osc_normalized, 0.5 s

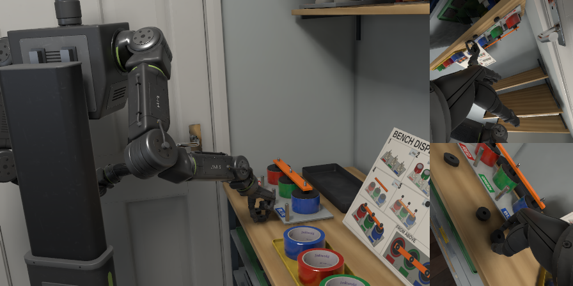R 183 -457 15, 0 -1 -100, 78 -63 0, 17, tips 12 19 104, 12 60 105, 5 38 53, -8 35 47, -18 35 43. L 250 -72 204, 28 -39 88, -1 91 41, 81, tips 13 10 103, 18 -89 104, 3 -90 105, -11 -90 102, -24 -88 86. Base. Camera -1088 -735 607, 92 29 -27, 28 -96 -7

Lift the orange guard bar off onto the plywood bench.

[0.002, -0.001, 0.114, 0.000, 0.000, 0.000, 0.45, -0.001, -0.020, 0.001, -0.001, 0.021, 0.001, 0.000, -0.002, 0.020, 0.001, -0.002, 0.009, 0.000, -0.002, 0.006, 0.000, 0.000, 0.000, 0.000, 0.000, 0.000, -1.00, 0.000, 0.000, 0.000, 0.000, 0.000, 0.000, 0.000, 0.000, 0.000, 0.000, 0.000, 0.000, 0.000, 0.000, 0.000, 0.000, 0.000, 0.000]
